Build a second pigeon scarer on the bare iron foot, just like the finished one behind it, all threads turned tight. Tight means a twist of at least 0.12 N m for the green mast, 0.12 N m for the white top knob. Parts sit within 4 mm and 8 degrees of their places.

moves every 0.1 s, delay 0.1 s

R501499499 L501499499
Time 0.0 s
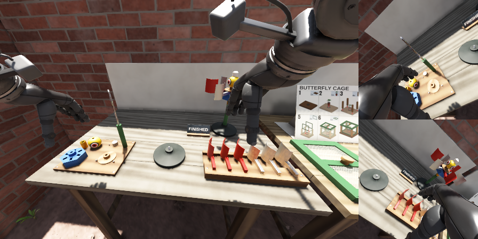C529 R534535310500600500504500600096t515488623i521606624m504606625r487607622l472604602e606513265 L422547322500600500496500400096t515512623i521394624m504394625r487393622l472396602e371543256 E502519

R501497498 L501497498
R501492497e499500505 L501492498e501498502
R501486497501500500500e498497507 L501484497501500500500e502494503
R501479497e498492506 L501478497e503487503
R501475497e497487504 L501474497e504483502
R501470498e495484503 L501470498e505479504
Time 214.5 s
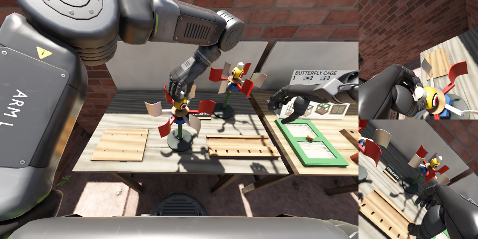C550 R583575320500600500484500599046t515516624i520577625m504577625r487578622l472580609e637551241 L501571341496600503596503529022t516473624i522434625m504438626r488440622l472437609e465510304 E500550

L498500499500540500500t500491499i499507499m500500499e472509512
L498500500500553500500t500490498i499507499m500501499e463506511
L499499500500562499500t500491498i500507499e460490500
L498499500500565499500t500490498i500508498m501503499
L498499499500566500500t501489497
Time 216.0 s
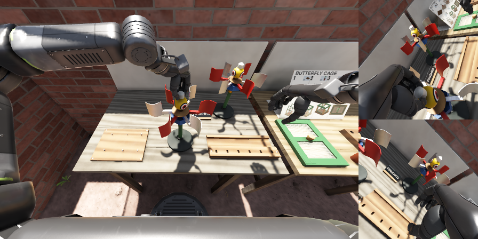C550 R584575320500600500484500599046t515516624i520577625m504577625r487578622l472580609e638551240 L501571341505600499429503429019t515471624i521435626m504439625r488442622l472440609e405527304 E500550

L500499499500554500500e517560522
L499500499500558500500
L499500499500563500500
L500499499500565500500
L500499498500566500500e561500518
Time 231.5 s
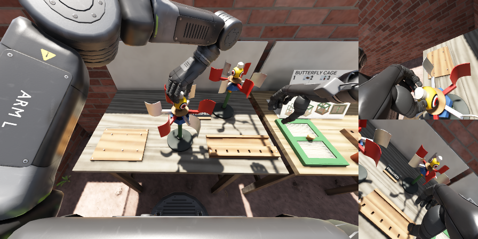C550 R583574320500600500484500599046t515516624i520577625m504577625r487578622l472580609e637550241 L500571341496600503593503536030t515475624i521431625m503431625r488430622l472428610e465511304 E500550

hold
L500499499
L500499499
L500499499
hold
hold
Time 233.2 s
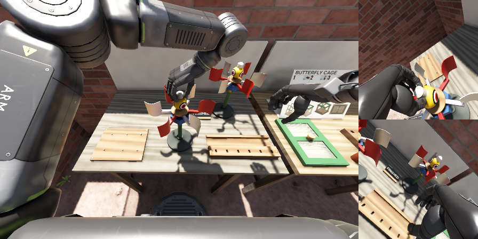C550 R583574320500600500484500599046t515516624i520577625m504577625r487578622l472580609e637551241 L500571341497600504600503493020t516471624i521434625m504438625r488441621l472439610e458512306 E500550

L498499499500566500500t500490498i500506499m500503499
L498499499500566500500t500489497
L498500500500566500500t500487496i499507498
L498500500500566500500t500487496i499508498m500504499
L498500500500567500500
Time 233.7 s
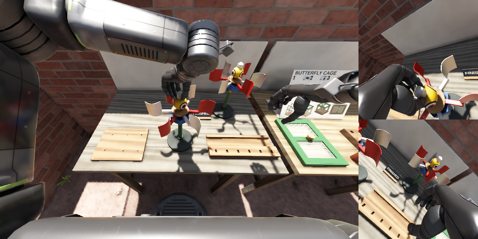C550 R583574320500600500484500599046t515516624i520577625m504577625r487578622l472580609e637551241 L501571341502600504543503410019t515469624i521434625m504437625r488441621l472439610e436509306 E500550

L498499500500565500500e437525494
L499500501500564499500
L499500501500560499500
L499499500500555499500
L500499500500552500500e480529501
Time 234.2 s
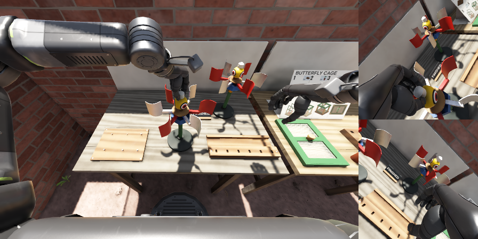C550 R584574320500600500484500599046t515516624i520577625m504577625r487578622l472580609e638551240 L501571341505600500446503416018t515469624i521434625m503438625r488441621l472439610e409521304 E500550

L500499500500550500500e492537508
L500499500500550500500e502545514
L500500500500552500500
L500500500500555500500
L500500500500558500500
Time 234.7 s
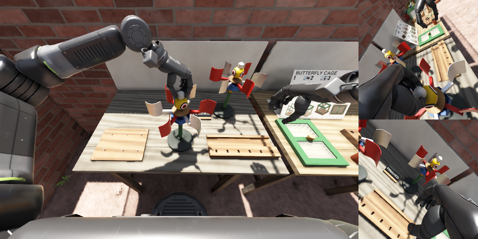C550 R584574320500600500484500599046t515516624i520577625m504577625r487578622l472580609e638551240 L501571341503600496402502481018t514469624i521434625m503438625r488441621l472439610e406539308 E500550

L501499500500562500500
L501500499500566500500e561506520
L501500499500568500500
L500500498500562500500e565485510
L500500498500549500500e551480503
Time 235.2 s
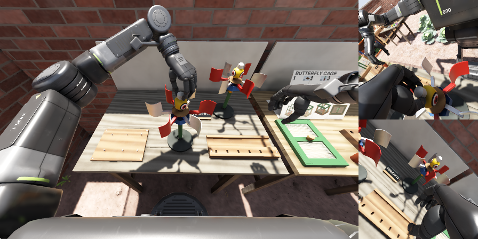C550 R584575320500600500484500599046t515516624i520577625m504577625r487578622l472580609e637551240 L501572341500600495432504573018t515470624i521434625m504438625r488441621l472439610e428546317 E500550

L499499498501537501500e537478498
L499499498501530501500e532475496
L499500498501528501500e531464492
L500500498501527501500e534454487
L499500498501524502500e537453482
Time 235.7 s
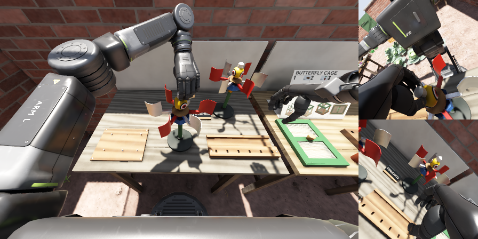C550 R584574320500600500484500599046t515516624i520577625m504577625r487578622l472580609e637551240 L501572341498600495482505598018t515470624i521435625m504439625r488441621l472439610e447535316 E500550

L499500498502523502500e542457478
L498499499502518501500e537467480
hold
hold
hold
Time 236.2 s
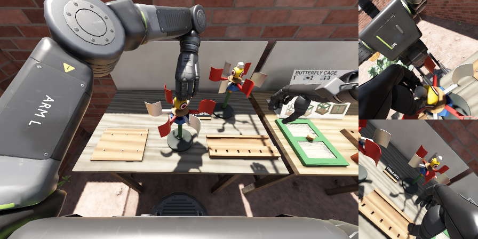C550 R583574320500600500484500599046t515516624i520577625m504577625r487578622l472580609e637551240 L501571341497600497510503599018t516470624i521435625m504439625r488441621l472439610e461518309 E500550

hold
Lt498490497i500507498m501501499
L498499499500498501500t500497500i500502500m500501500
L498499499500497501500t501501500i500499500m499500500l500499500
L498499499500494500500t501501500m500499500r500498500l500498500e493503503
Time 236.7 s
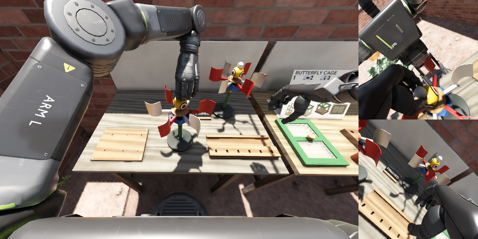C550 R583574320500600500484500599046t515516624i520577625m504577625r487578622l472580609e637550240 L501571341496600497508503600020t515471624i521434626m504438625r488441621l472439610e461518309 E500550

L498500500501485500500t500502500i500498500m500498500r500497500l500497500
L497500500500473500500t500502500i500497500m500497500r500496500l500497500e470506508
L497500500500457500500t500504500i500496500m500496500r500496500l500496500e449509510
L496499501500444500500t500503500m500495500r500495500l500496500e430514510
L496498501500436500500i499500500r500493500l500493500e418518504
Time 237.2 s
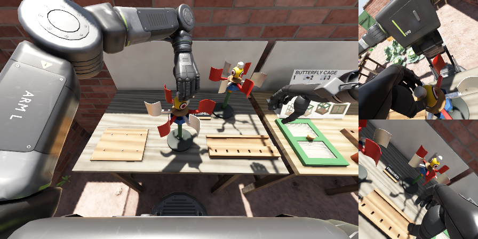C550 R583574320500600500484500599046t515516624i520577625m504577625r487578622l472580609e637550241 L501572341497600496469503595028t516475624i521430626m503434625r488436621l472434610e450520312 E500550

L496498500500433500500i500501500m500497500e417521497
L497498499501433499500t499500500e423520490
L498497499501433499500i500501500
L498497498501435499500
L498498498501439499500e468461468
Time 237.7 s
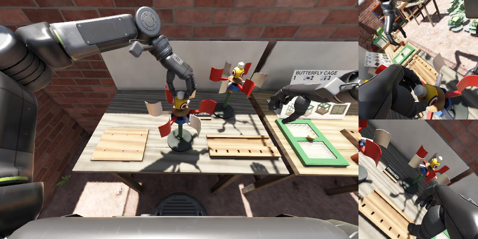C550 R584574320500600500484500599046t515516624i520577625m504577625r487578622l472580609e638551240 L500572342501600495402502519030t515475624i521430626m503431625r488430621l472428610e416527309 E500550

L498499498501444499500
L498499498501448499500e505438464
L499499497500451500500
L499499497500453500500e548425456
L499499498500454500500
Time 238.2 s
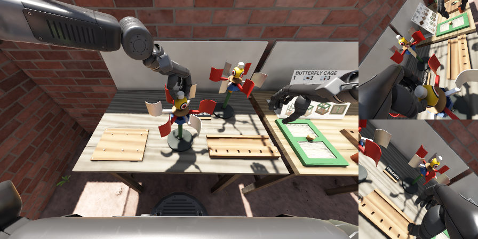C550 R584574320500600500484500599046t515516624i520577625m504577625r487578622l472580609e638551240 L500572342504600498422502438030t515475624i521431626m503431625r488430621l472428610e411504294 E500550

L498499498500453499500e586436445
L498499498500448499500
L498499499500443500500e584474459
L499499500501437500500e557496487
L500499500501435500500e530512517
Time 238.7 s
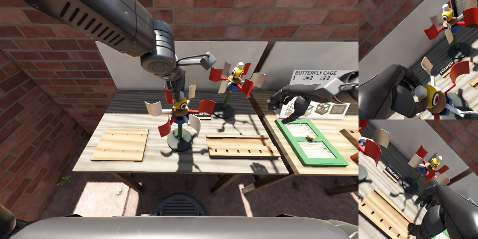C550 R584574320500600500484500599046t515516624i520577625m504577625r487578622l472580609e637551241 L499572341504600502492502400030t515475624i521431626m503431625r488430621l472428610e447478271 E500550

L500499500501433500500e520523537
L500500500500433499500e516534551
L502501499499432499500e515544558
L502500498499432499500e513554561
L502500498498433499500e511562559
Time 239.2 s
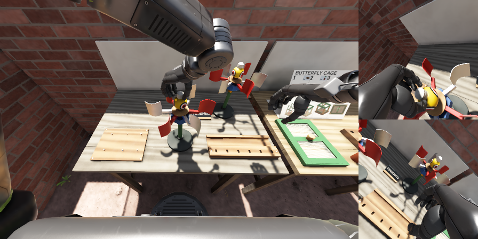C550 R583574320500600500484500599046t515516624i520577625m504577625r487578622l472580609e637550241 L500571341500600507583504445030t515476624i521431626m503431625r488430621l472428610e458488286 E500550

L501500499498434499500e509566552
L499501499498443500500
L497501499498455500500e518525512
L498500499499473500500
L499499498499487499500
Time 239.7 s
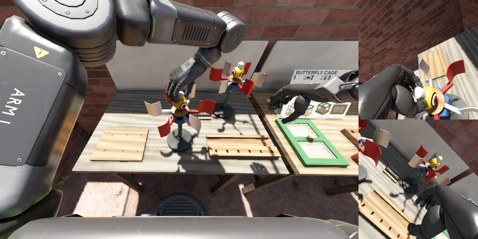C550 R583574320500600500484500599046t515516624i520577625m504577625r487578622l472580609e637551240 L500571341495600504595503530030t515476624i521431626m503431625r488430621l472428610e464511304 E500550

hold
hold
L498499500500500500500
Lt500495500i500505500m501504500r500504500l501505500
L498499500500501500500i500506500m501505500r500505500
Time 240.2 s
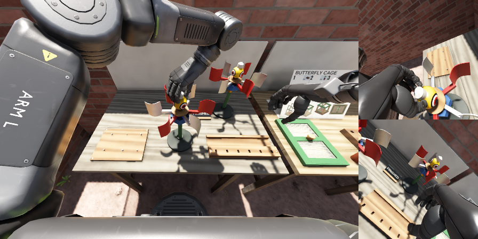C550 R583574320500600500484500599046t515516624i520577625m504577625r487578622l472580609e637550241 L501571341496600503593503536030t515475624i521431626m503431625r488430621l472428610e465511304 E500550

L498499499500503500500t500495500i500506500m500505500l500506500
L498499499500504500500t501500500i500506500m500505500r500505500l500506500
L499499499500505500500i500501499m500505500r500505500l500506500
L499500499500506500500m500505500r500505500l500506499
L499500499500509500500i500500499m500502500r500505500e495503503
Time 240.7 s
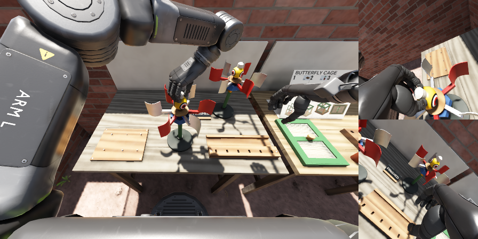C550 R583574320500600500484500599046t515516624i520577625m504577625r487578622l472580609e637550241 L500571341496600503595503532022t515474625i521436626m504438625r488438621l472438610e465511304 E500550

L499499499500516500500t500494498i500506499m500500499r500505500l500503500e489504506
L499500499500528499500t500490498i500508499m500501499e480506509
L498500499499545499500e468510513
L498499499500558499500t499492498
L498499499500565500500t499491498i499508498m500502499e459485496
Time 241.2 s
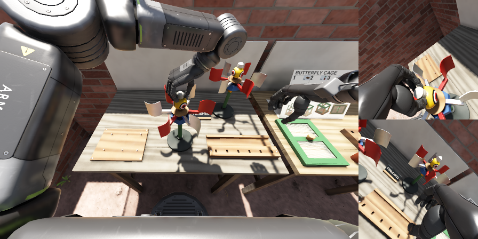C550 R583574320500600500484500599046t515516624i520577625m504577625r487578622l472580609e637550241 L500571341498600504599503488020t516472624i521437626m504439625r488444621l472442609e457512307 E500550

L498499499501567500500t499489498m500503499
L498500499500566500500t500488497i499509498
L498500499500566500500
L497500500500566500500
L497500500500566500500t500489497i500510497
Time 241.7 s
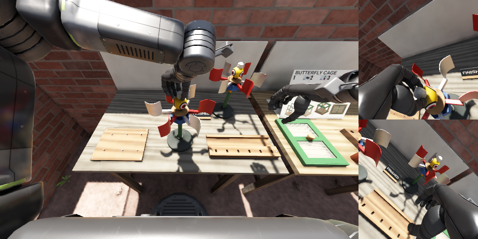C550 R583574320500600500484500599046t515516624i520577625m504577625r487578622l472580609e637550241 L500571341502600504538503407019t515471624i521436626m504438625r488444621l472442609e434509306 E500550

L497500500499565500500e437529495
L497500500499563500500
L498500500499558499500
L498500500499553499500e471530498
L498500500499549499500
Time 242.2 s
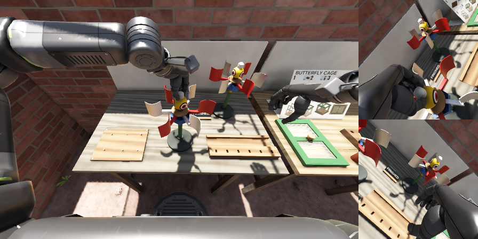C550 R584574320500600500484500599046t515516624i520577625m504577625r487578622l472580609e637551240 L501571341504600500442503419019t515471624i521436626m504438625r488444621l472442609e408522303 E500550

L498500500499548499500e492536508
L498500500499549499500
L497500501499551500500
L498500501499555500500
L498500500499559500500
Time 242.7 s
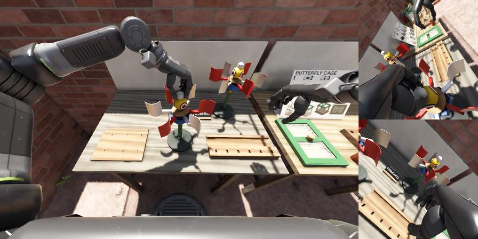C550 R584574320500600500484500599046t515516624i520577625m504577625r487578622l472580609e637551240 L500572341503600497401503484019t515471624i521436626m504438625r488444621l472442609e405537307 E500550

L498500500499563500500e552517523
L498500500499565500500
L499500500499568501500e571498516
L499500500499560501500e565491509
L498500499499547501500e552486504
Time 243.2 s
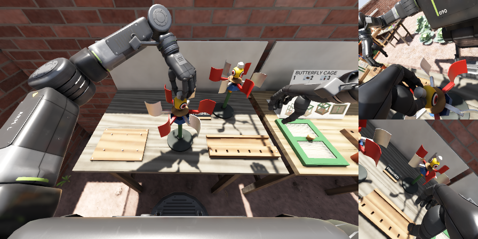C550 R583574320500600500484500599046t515516624i520577625m504577625r487578622l472580609e637550240 L500571341499600496435503576019t515471624i521436626m504438625r488444621l472442609e428544317 E500550

L498500499499535501500e539484500
L498500499500529501500e533473497
L499500499500528501500e533460491
L499500499500526501500e535454486
L499500500500524500500e538455482
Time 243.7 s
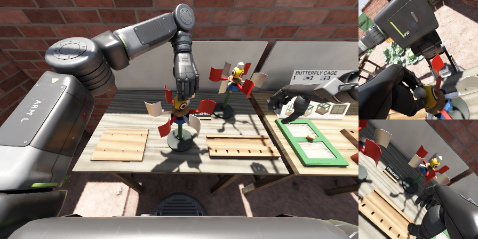C550 R583574320500600500484500599046t515516624i520577625m504577625r487578622l472580609e637551241 L501572341497600496484503599019t515471624i521436626m504438625r488444621l472442609e446534316 E500550

L498500500500522500500e541461479
L497499500500516500500e533473483
hold
Lt497490497
hold
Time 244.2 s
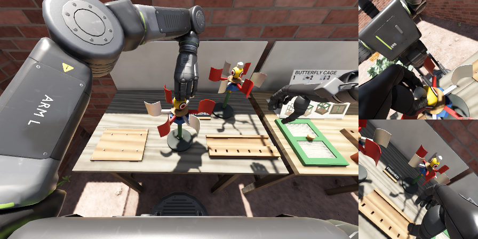C550 R583574320500600500484500599046t515516624i520577625m504577625r487578622l472580609e636550241 L500572341495600497509503599018t517471624i521436626m503439625r488444621l472442609e460518309 E500550

hold
L498499499
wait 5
Lt496490498m501503499
hold
Lt497492498i499509497
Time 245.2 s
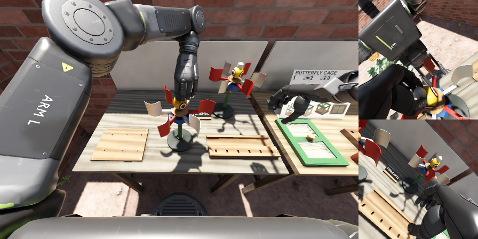C550 R583574320500600500484500599046t515516624i520577625m504577625r487578622l472580609e637550241 L500572341495600497509503599018t516471624i521436626m504439625r488444621l472442609e460518309 E500550

Lt499496499i500504499m500501500
L498500500501499500500t500500499i500499500m499500500
L498500500501497500500t500501500i500499500m500499500r500499500l500499500e496504503
L498500500500495500500t500502500i500498500m500498500r500497500l500497500e494506504
L498500500500487500500t500502500i500498500m500497500r500496500l500496500e486507506
L498499500500477500500t500504500i500495500m500495500r500494500l500494500e477505506
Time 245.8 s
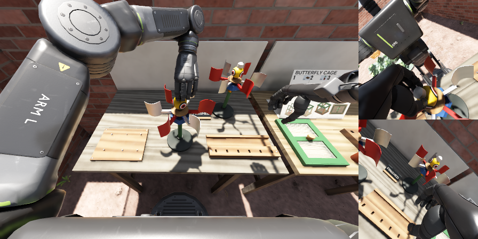C550 R583574320500600500484500599046t515516624i520577625m504577625r488578622l472580609e637550241 L500572341495600497505503600023t516473624i521434626m503437625r488442621l472440609e459519310 E500550

L498499500500466500500t499503500m501493500r500490500l500492500e463507508
L498499499500458499500t499501500i500498499r500490500l501491500e450510509
L498499499500454499500t499500500m501498500l500493500e442512506
L498499499500453499500e440515502
L498498498500457500500e446516499
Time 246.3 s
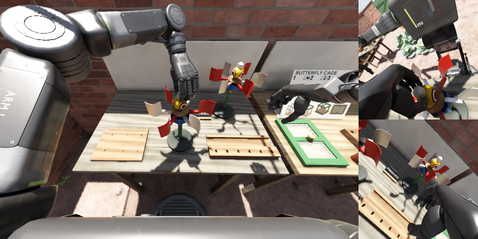C550 R583574320500600500484500599046t515516624i520577625m504577625r487578622l472580609e637550240 L500572341498600495448503586031t515476624i521430625m504430625r488430621l473429610e441522313 E500550

L499498498500462500500e455514497
L500498498500475499500i500501500
L500499499
hold
hold
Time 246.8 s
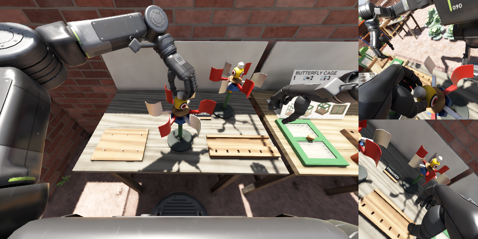C550 R584574320500600500484500599046t515516624i520577625m504577625r487578622l472580609e637551240 L501572341500600495417503555030t515476624i521431625m504431625r488430621l472428609e423527312 E500550

hold
Lt500495500i500504500m500505500r500504500l500504500e500503501
L499499498i500505500r500505500l500505500
Lt500495500i500505500m500505500l500505500e501508503
L499500499500501500500t500495500i499500500m500505500r500505500l500506500
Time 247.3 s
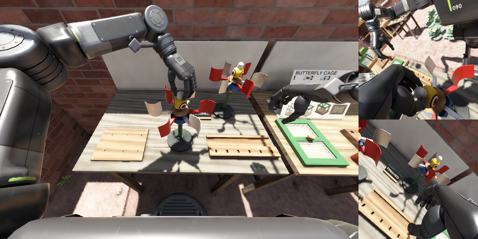C550 R584574320500600500484500599046t515516624i520577625m504577625r487578622l472580609e637551240 L501572341501600495417503556023t515472625i521434626m504435625r488434621l472432610e423528312 E500550

L499500499t499500500i500499500m500505500r500505500l500506500
L499499499500502500500t500499500i500502500m500501500r500505500l500505500
L499500499500504500500t500492498i500506499m500502499r500504500
L499500499500507500500t501485496i500509498m500503498
L499500499500513500500t501486496i500507498
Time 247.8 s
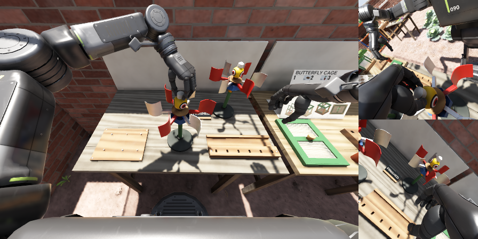C550 R584574320500600500484500599046t515516624i520577625m504577625r487578622l472580609e637550240 L501571341500600495419503559020t515471625i521435626m504437626r488441622l472439610e424530313 E500550

L499499499500518500500t501486495i500508497
L499499499500522500500t500485495i499509497m500504498
L499499499500523500500t499484495i499511497
L499499498500523500500t498482494i499513496m500504498
L499499498500521500500
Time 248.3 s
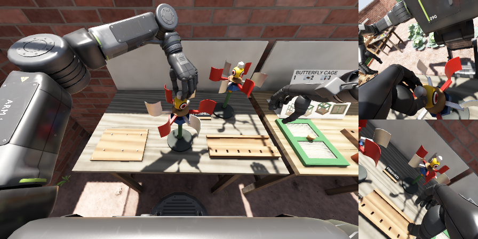C550 R584574320500600500484500599046t515516624i520577625m504577625r487578622l472580609e637550240 L501572341499600495440503580018t519469624i520434626m504439625r488441621l472439610e432532315 E500550

L499499498501517500500t496482494
L499498498501512500500m501503499e515497501
L498498498500509500500
L498498498500508500500t494483494
L498499499500508500500
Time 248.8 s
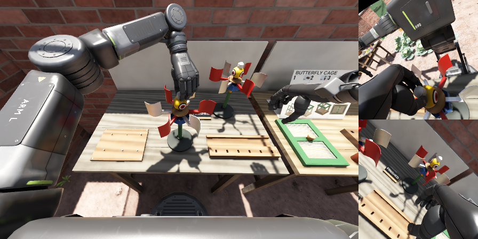C550 R583574320500600500484500599046t515516624i520577625m504577625r487578622l472580609e637550240 L501572341498600495460503591017t519469624i520434625m504439624r488441621l472439610e440533316 E500550

L499499498500508501500
L498499498500500500500t493483494
hold
L498499499
Lt492483494
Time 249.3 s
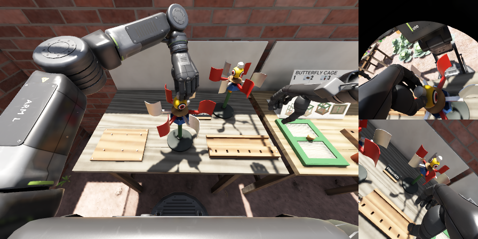C550 R583574320500600500484500599046t515516624i520577625m504577625r487578622l472580609e637550240 L500572341498600495463503593017t518469624i520434625m504439624r488441621l472439610e441533316 E500550

hold
Lt495484495
Lt496492498i500506499m500502500
L499498498t501500500i500499500m500499500
Lt500501500r500499500l500499500
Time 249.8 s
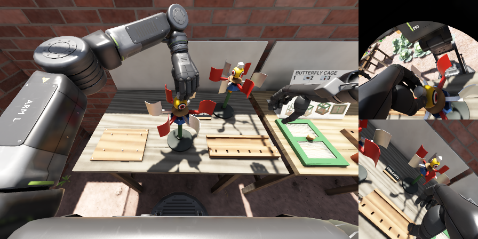C550 R583574320500600500484500599046t515516624i520577625m504577625r487578622l472580609e637550240 L501572341498600495463503593018t518469624i520434626m503439625r488441621l472439610e441533316 E500550

L498498498t500501500i500499500m500498500r500498500l500498500
L498497499t499502500i500498500m500498500r500497500l500497500
L498496499t499503500i500497500m500496500r500496500l500496500
L499490499t498509500i500492500m500488500r500490500l499488500
L499482499t498511500i500491500m501486500r500484500l499484500
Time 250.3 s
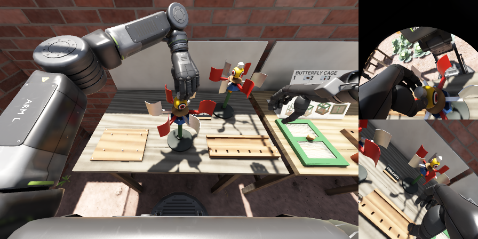C550 R583574320500600500484500599046t515516624i520577625m504577625r487578622l472580609e637550240 L501571341498600495463503593026t518473624i520430626m503434625r488437621l472435610e442533316 E500550

L493474497500497500500t498509500i501494500m501490501l500488500
L483471495501493500500t498505500l501493499e480484494
L464479491501486500500e451486491
L445493487501479499500l501499500e424494485
L431507484501474499500e409502476
